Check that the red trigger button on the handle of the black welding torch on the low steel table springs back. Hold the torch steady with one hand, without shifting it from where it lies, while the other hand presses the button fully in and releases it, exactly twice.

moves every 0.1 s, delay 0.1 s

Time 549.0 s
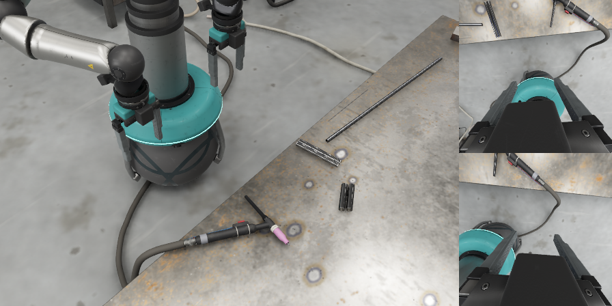C549 R453692418500600500431500428080e390623443 L499682470500600500431500428080e530626531

hold
R500502500 L500502500
R500509500e500509500 L500509500e500509500
R500517500e500518500 L500517500e500518500
R500522500e500522500 L500522500e500522500
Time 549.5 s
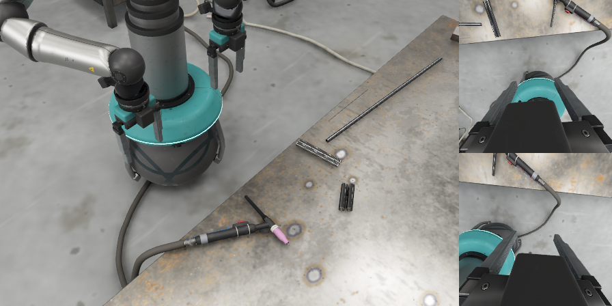C549 R453694418500600500431500428080e391625443 L499684470500600500431500428080e530628531

R500526500e501523501 L500526500e499522501
R500525500e501522501 L500525500e499522501
R500521500e500521500 L500521500e500521500
R500520500e500521500 L500520500e500521500
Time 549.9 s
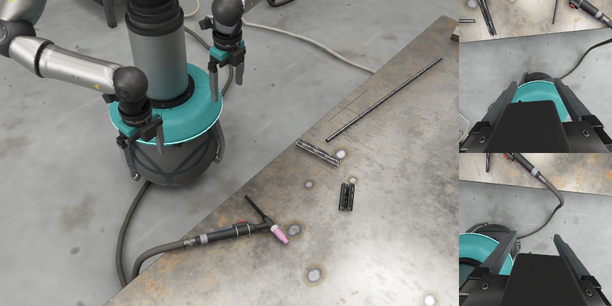C549 R453706418500600500431500428080e391634443 L499696470500600500431500428080e530638531

R500521500e500520500 L500520500e500521500
R500519500e500519499 L500518500e500520499
R500512500e499517498 L500513500e502518499
R500505500
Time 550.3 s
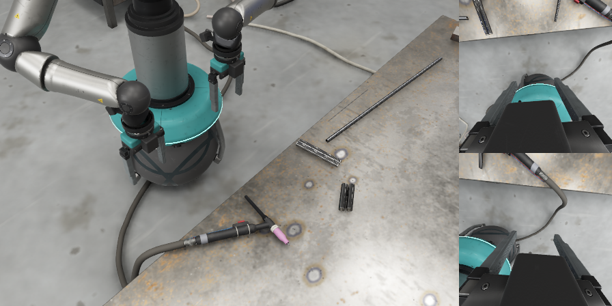C549 R453714418500600500431500428080e391643443 L499704470500600500431500428080e530647531

hold
hold
hold
hold
hold
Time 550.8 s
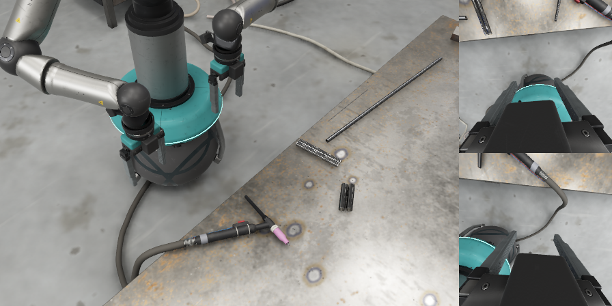C549 R453715418500600500431500428080e390646443 L499705470500600500431500428080e530649531

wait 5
R506501499498500498460 L501504495497501499460
R515503498497501497460 L503509490493501498460
R527507497496501496460 L507518482490502497460
R538510495494501494460 L510526475489502496460
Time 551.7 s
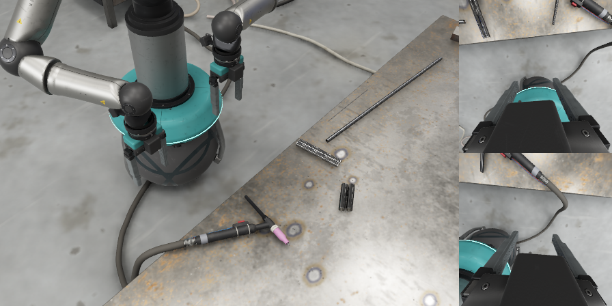C549 R456716418502600498430500428068e392647444 L500707468501600495430497428069e530650532

R546512494493501494460 L511531470488502496460
R549514494494501494460 L511533467487502496467
R551515494494501494460 L512533466487503496500
R550516494493501493467 L511534467487503496500
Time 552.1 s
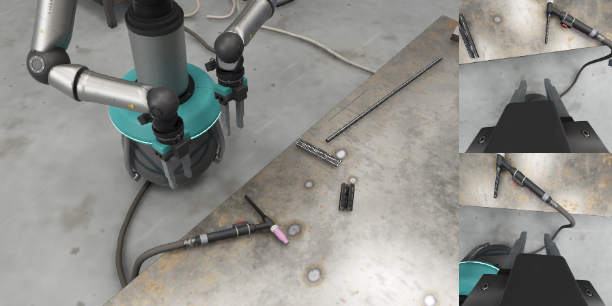C549 R475721415511599489429500430032e405654445 L505719455507597477428489432033e526652531

R549518494493501493500 L511534467487502496500
R547520494494501494500 L510533467487502496500
R542521495494501494500 L510530470487502496500
R534522496493501493500 L508526473487502495500
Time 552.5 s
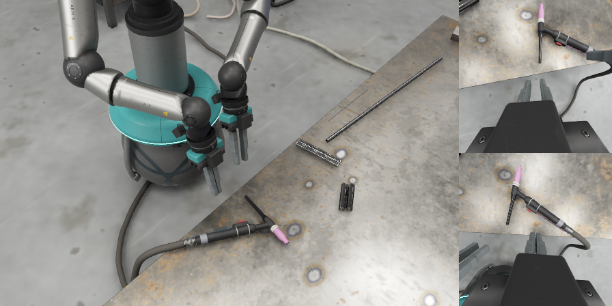C549 R497729413519596479428500431000e423659449 L510734440511591460425481437018e519655526

R523520497493501493500 L506519479487502495500
R514516497494502494500 L504514485488503496500
R507512498495501495500 L503509489490502497500
R503508499496500496500 L501505493492501498500
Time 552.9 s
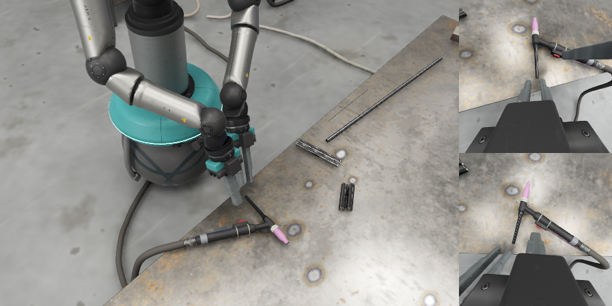C549 R508737411527591470426500432000e432660453 L513743431515581443421475444018e510657521

R500505499 L500502497
L500502499
hold
R500500500
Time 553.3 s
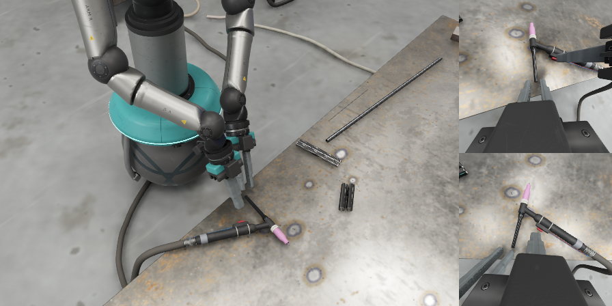C549 R509740411530589467426500432000e433661455 L513745429516576437420473447018e507658521

hold
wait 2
Le507497497
Le510494495
L500500500e509493494
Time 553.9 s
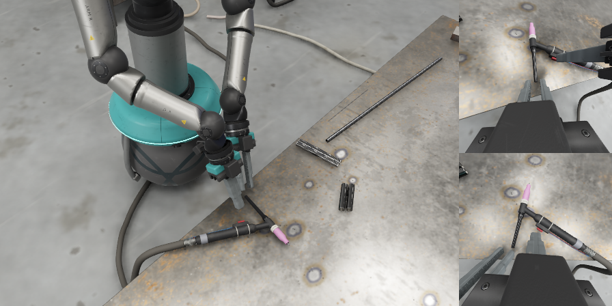C549 R509740411530589467426500432000e433661455 L513745429516576437420473447018e508658520

Le508493494
L500500500e508493493
L500500500500501500500e507493493
R500505501 L499504497501505497500e499495489
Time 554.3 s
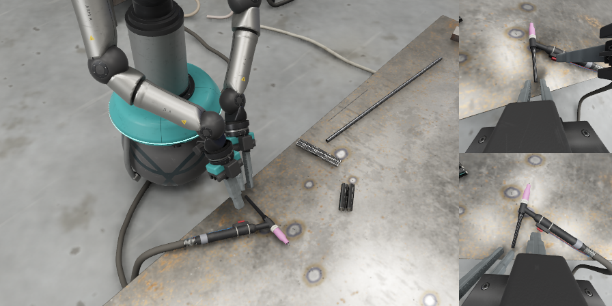C549 R509740411530589467426500432000e433661455 L513745429516576437420473447018e512655517

R500510502 L499508495502509494500e490497485
R500514501 L499509493503510493500
R500517500 L500509494503510493500
R500517500 L500506495501506495500
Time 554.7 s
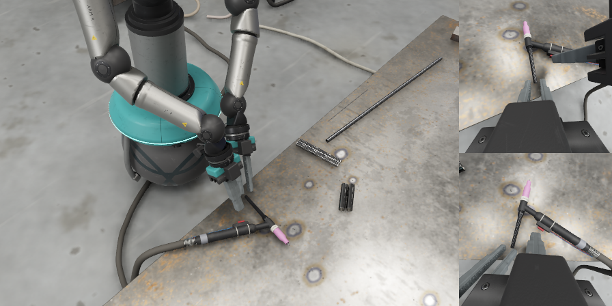C549 R509743411530589467426500432000e435661455 L513747427515576437414479454018e508653511

R501514500 L500504498
R501509499
R500505499 L500501500
R499502499
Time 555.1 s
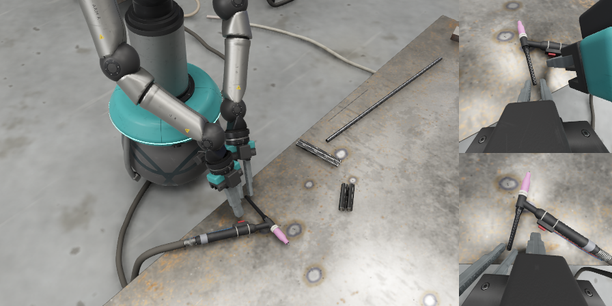C549 R509750411530589467426500432000e439660456 L513749425515576437410485460018e502653508

L499500499
L500500499
hold
hold
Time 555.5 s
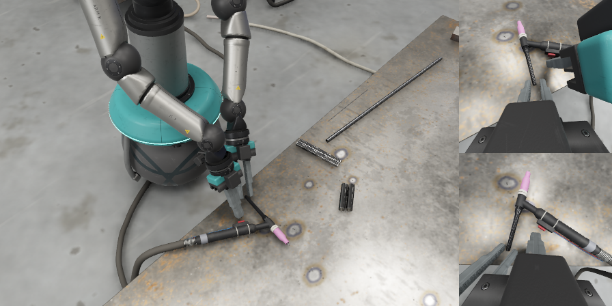C549 R509751411530589467426500432000e440660456 L513749425515576437410485460018e501653507

hold
L501501501
L502501501
hold
hold
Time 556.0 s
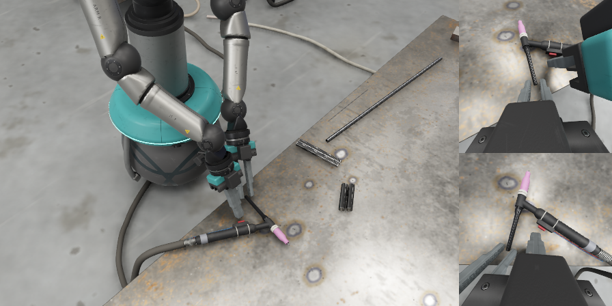C549 R509750411530589467426500432000e440660456 L513750425515576437410485460018e500653507

hold
L501500500501500500489
hold
hold
hold
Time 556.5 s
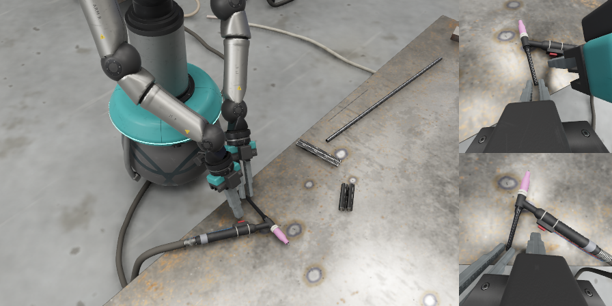C549 R509751411530589467426500432000e440660456 L514750425515577438410485459009e500652507

hold
L500500500500500500497
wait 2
R501500497
R502501494
R503500493
R502500494
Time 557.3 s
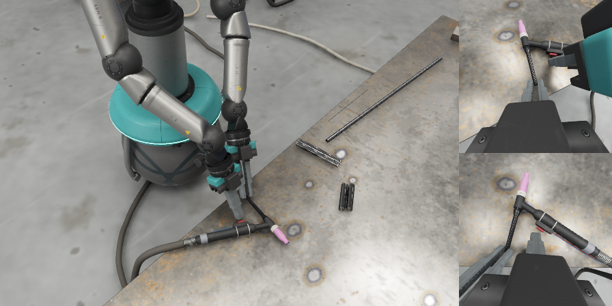C549 R509751409530589467426500432000e441659455 L514750425515577438410485459009e500652507

R501500495
R501500496
hold
R501500497
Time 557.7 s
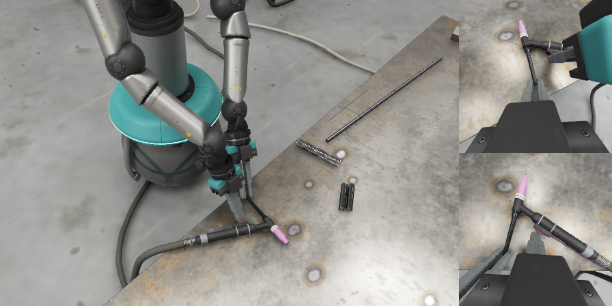C549 R510751408530589467426500432000e443659454 L514750425515577438410485459009e500652507

hold
hold
R500500501
R499500505
R498500507
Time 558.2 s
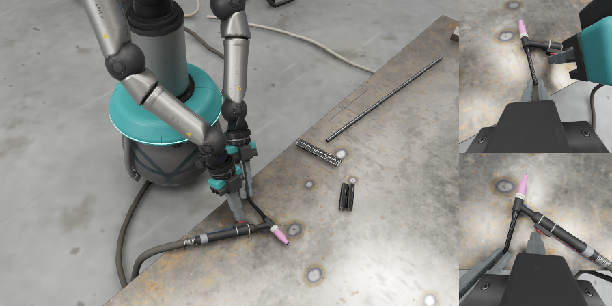C549 R510751408530589467426500432000e443659454 L514750425515577438410485459009e500652507

R498500507
R499501503
R501500498
R502499495
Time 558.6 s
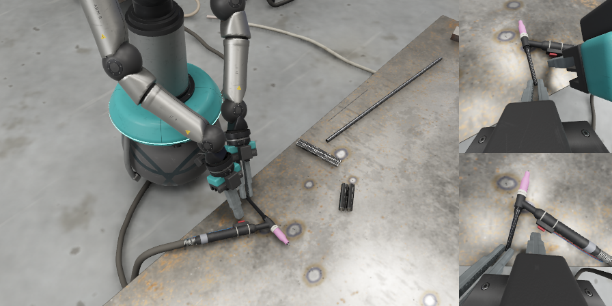C549 R509751410530589467426500432000e441660456 L514750425515577438410485459009e500652507

R502500493
R501500494
R501500495
hold
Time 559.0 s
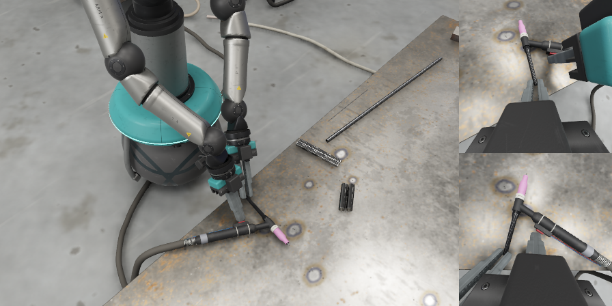C549 R510751408530589467426500432000e442659455 L514750425515577438410485459009e500652507

hold
hold
R499500501
R498500505
R498498508
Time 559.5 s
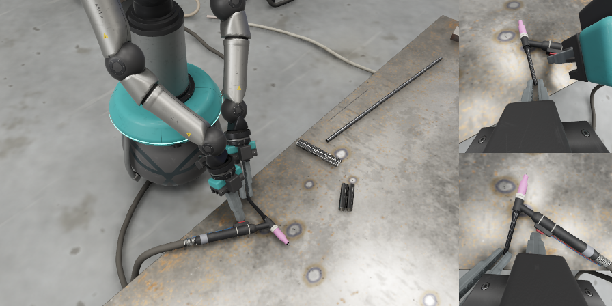C549 R510751408530589467426500432000e443659454 L514750425515577438410485459009e500652507

R498497508
R498498506
hold
hold
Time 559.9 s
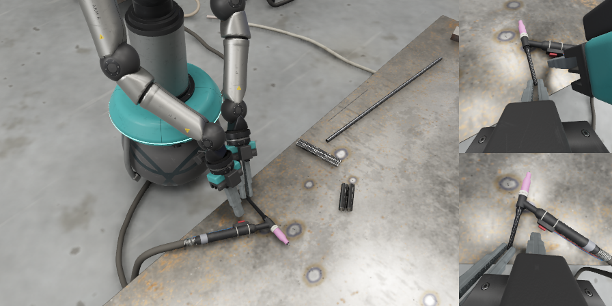C549 R509750411530589467426500432000e439660456 L514750425515577438410485459009e500652507

hold
R498495502500500499540 L500500501500501500521
R496488504
R493480506 L500500500500500500500
R490474507 L500499499
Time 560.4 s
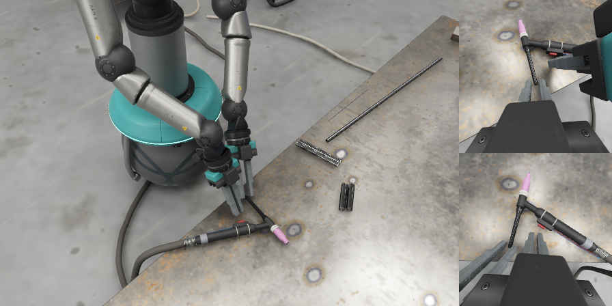C549 R508747412531589467426500432010e435661457 L514750426515577438410485460020e501653507

R489472507e473501497 L499495503
R489473506 L499490507
R490476505 L498483511
R491480503 L496476514499500500500e541493522
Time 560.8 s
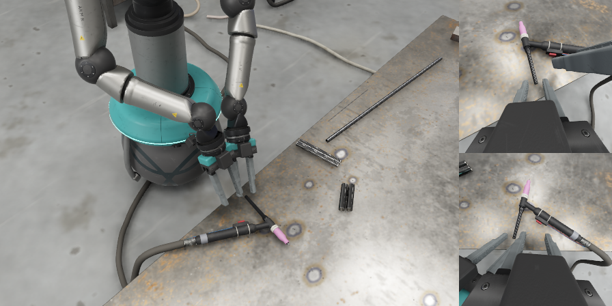C549 R504735415531589466426500432040e424662456 L513748427515577438410485460030e508653511

R493481502 L496473516
R492481502 L495467517
R493482502 L494461518
R494486501 L495466515
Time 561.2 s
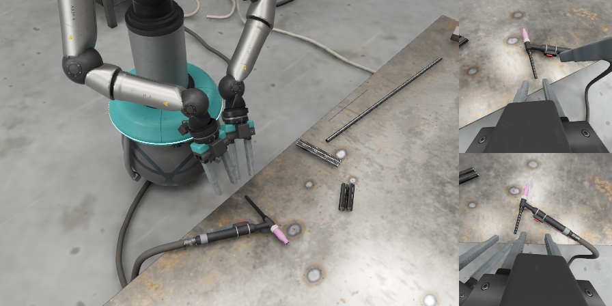C549 R500726416531589467426500432040e417661455 L512736434515577438410485459030e525649521

R496491501 L496476509
R498496500 L498487504
hold
hold
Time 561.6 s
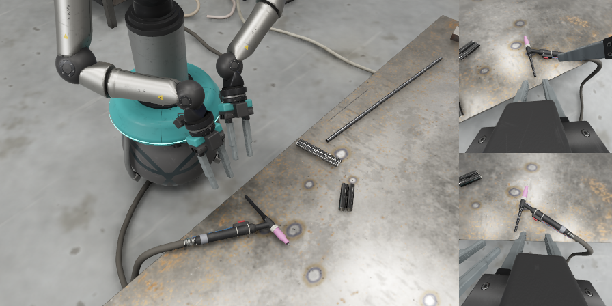C549 R498722417531589467426500432040e414661455 L510725439515577438410485460030e533645527

hold
hold
hold
hold
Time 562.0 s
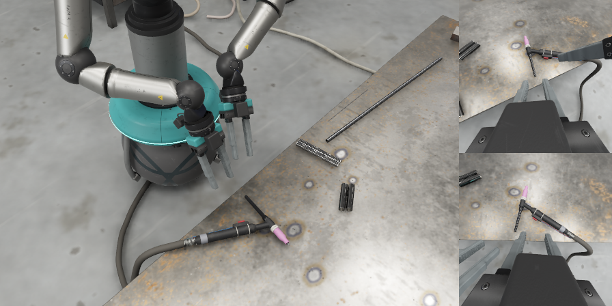C549 R498722416531589467426500432040e414661455 L510725439515577438410485460030e533645527

hold
hold
hold
